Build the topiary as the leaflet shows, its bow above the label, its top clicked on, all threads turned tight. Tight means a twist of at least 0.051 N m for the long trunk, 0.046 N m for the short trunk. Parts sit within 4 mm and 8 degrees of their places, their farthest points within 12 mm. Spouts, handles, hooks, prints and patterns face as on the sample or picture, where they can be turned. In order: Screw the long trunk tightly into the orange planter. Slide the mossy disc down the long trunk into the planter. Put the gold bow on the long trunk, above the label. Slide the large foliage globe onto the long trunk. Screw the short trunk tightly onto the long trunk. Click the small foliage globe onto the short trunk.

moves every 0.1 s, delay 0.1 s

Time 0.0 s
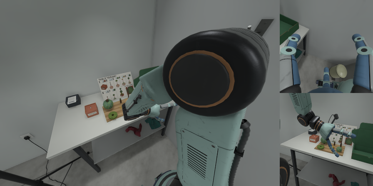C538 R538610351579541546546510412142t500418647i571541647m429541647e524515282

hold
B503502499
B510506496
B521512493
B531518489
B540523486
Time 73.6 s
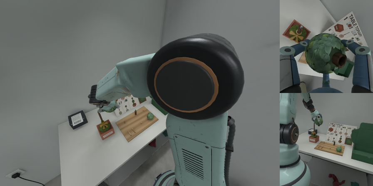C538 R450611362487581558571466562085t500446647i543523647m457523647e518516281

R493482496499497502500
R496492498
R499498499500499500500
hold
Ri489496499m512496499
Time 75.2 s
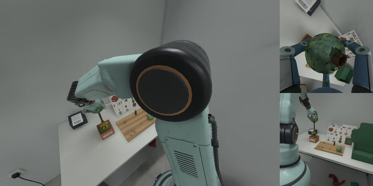C538 R431609356482582555568470567085t500446647i543523647m457523647e511519283

R500537500
R500539500
R500539500
R500535500
R500528499i488497499m512496498
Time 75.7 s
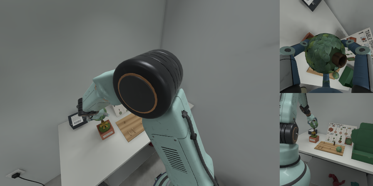C538 R431629356482582555568470567085t500446647i543523647m457523647e503523287

R501519499
R501513500
R500506500i488496499
R500502500
hold
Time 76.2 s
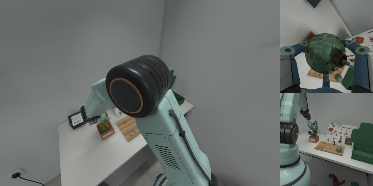C538 R431637356482582555568470567085t500446647i543524647m457523646e499527290

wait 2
Rt500502500i494498500m506498500
Rt500501500i500500501m500500501
Rt500498500i502501500m498501500
Rt500495500i503502500m497502500
Rt500489500i511507499m489507499
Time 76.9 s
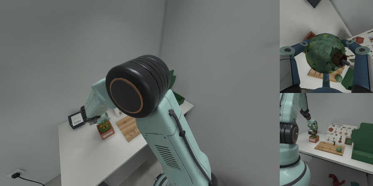C538 R431637356482582555568470567089t500445647i545525647m455524647e499527290

Rt500485500i515510500m484510500
Rt500490500m487508500
hold
Ri502501499
hold
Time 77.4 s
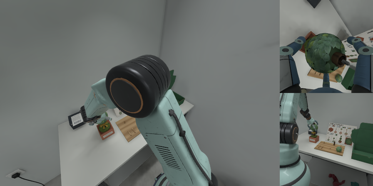C538 R431637356482582555568470567121t500431647i560534647m440534647e499527290

hold
hold
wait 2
R502492494t500513500i489494501m510495500
R505481488
R508469480i489494500m510495499
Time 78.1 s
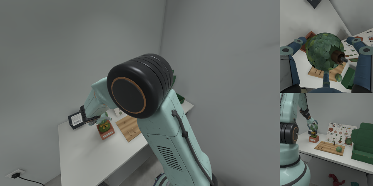C538 R432635354482581555568470567111t500437647i555532647m444532647e500526289

R511461473501499500500t500505500i491495500m510495500
R515459473503496498500i491495500m510494500
R518464479505491496500t500503500i490494500m511494500
R520484496510482492500t500506500i490494500m510494500
R521506514514474488500t500508500i490494500m510494500
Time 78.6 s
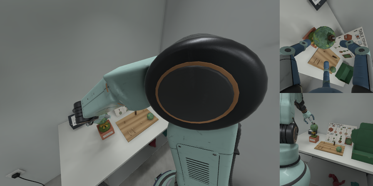C538 R439615343478578558559463572082t500446647i541523647m459523647e516516278

R523520525512471487500t500509500i489494500m510494500
R527525530508472488500t500511500i491495500m510494500
R532528534499482493500t500512500i495497500m505497500
R535530538491493500500t500513500i497498500m504498500
R536531542486500505500t500503499i495497499m505497499
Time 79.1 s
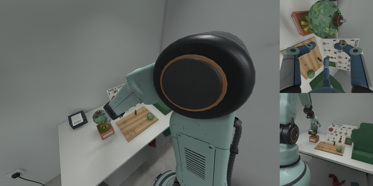C538 R453627358467577554517448584053t500462647i528516647m472516647e519516282

R536532542484502508500t500505498i491495497m509495497
R536531542485498506500t500503499i497499499m502499499
R534529541489490503500t500508499i496498499m504498499
R529525534495480496500t500502501i505502502m495503502
R523521527500472490500
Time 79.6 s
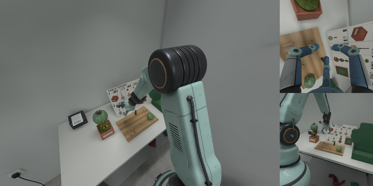C538 R473644379456585530512473595038t500470646i522513645m478513645e519525303

R519518523501468487500i504502501
R518517522501468485500
R518516522502468483500
R517515521502469482500
R514514519501471481500
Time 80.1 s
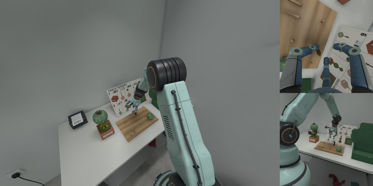C538 R484654391470595507449477583045t500469647i526515647m473516647e519537320

R512513517501474481500
R510511514501480484500
R508508510501484487500
R505505507501489491500
R503503504500494494500
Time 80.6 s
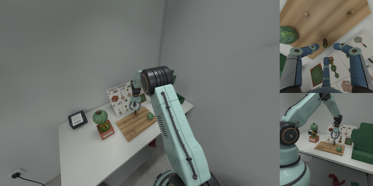C538 R490660398497600501417497555045t500469647i527515647m473516647e514547329

hold
R500501500
hold
hold
R500509499t500505500i495498500m505497500
R499519499
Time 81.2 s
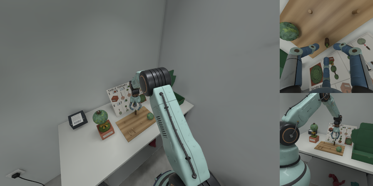C538 R491662399500600501415500553044t500470647i526515647m474515647e513550330

R499526499t500505500i496497500
R499529500500499500500t500505500i496497500m505497500
R499525500t500505500i496497500m505497500
R499517500t500505500i495498500m505497500
R500508500t500505500i495498500m505497500
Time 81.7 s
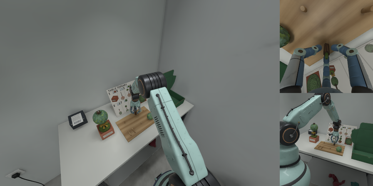C538 R490674399500600500414500552029t500478647i520511647m481511647e511556334

Rt500505500i495497500m505497500
Rt500505500i495497500m505497500
R500500500t500505500i495497500m505497500
Rt500505500i495497500m505497500
Rt500501499i498499499m502499499
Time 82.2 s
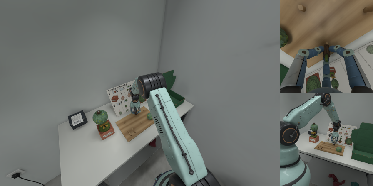C538 R490676399500600501414500552015t500485647i514508647m487508647e511557335

Rt500505497i493496496m507496496
Rt500509495i488493492m512493492
Rt500511494i486492491m515492491
Ri487492492m514492492
R500494500
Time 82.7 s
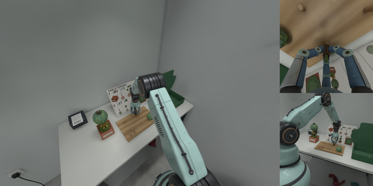C538 R490676399500600501414500552012t500486646i512507646m488507646e511557335

R500484500
R497472497500495500500
R491463492500487500500
R484463486499478499500
R479468483498470499500
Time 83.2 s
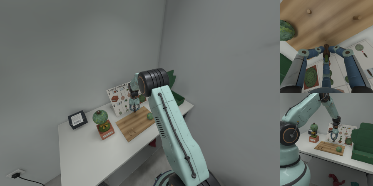C538 R488662396500600501408500540012t500486646i512507646m488507646e511550330

R476472481498465500500
R476473480498464500500
R476473479498464500500
R476473480498464500500
R476473480498464501500
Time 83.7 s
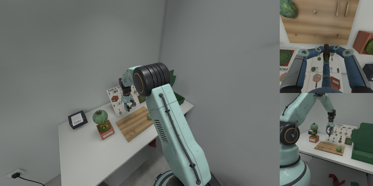C538 R475647386502600498403501475012t500486646i512507646m488507646e508541320

R476474480498465501500
R476474480499465501500
R476473480499464501500
R476473480499464501500
R476473480499464501500
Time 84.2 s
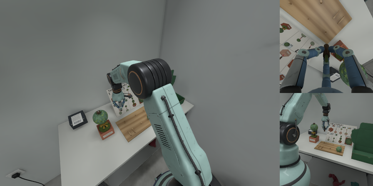C538 R460631374502600498446499416012t500486646i512507646m488507646e505534310

R477474480499465501500
R476473480500464502500
R476473480500464502500
R476474480500464501500
R477474480500464501500
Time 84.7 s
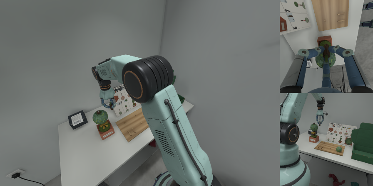C538 R448618364502600499504499400012t500486646i512507646m488507646e503531303

R478475481500466501500
R480477483500470502500
R484482486500476502500
R488487490500482501500
R492492494500488500500
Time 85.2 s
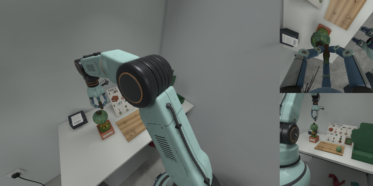C538 R437606355500600500556500417012t500486646i512507646m488507646e501529298

R496496497500494500500
R499498499
hold
R500500500
hold
R495504501
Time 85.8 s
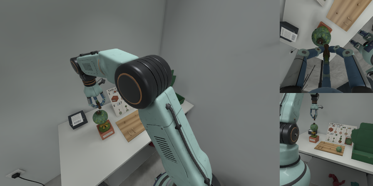C538 R436604354500600500562500422012t500486646i512507646m488507646e501529297

R488511503500499500500
R485515504
R487516504500500500500
R492514502
R497511500t500510496i488491493m514493492
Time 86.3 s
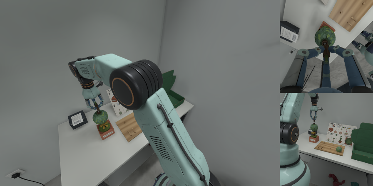C538 R430610356500600500563500422012t500486646i512507646m488507646e496533300

R500507500
R500503500
hold
hold
R500500500500525500500t500511494i486491491m515492491
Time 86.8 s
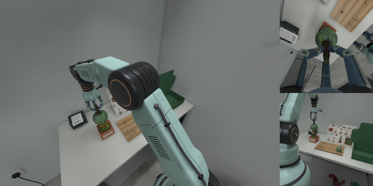C538 R430613356500600500563500422012t500486646i513507646m488507646e495534300

R501500500500549500500t500512494i485490491m515491491
R501500500500558500500
R501500500500559500500
R501500500500559500500
R501500500500559500500
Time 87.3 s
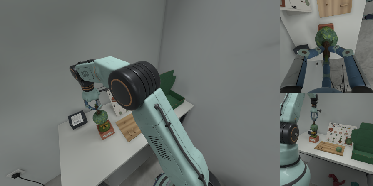C538 R430613356500600501487501401012t500486646i513507646m488507646e495533300

R501500500500559500500
R501500499500559500500
R501500499500560500500
R501500499500559500500
R500500499500558500500
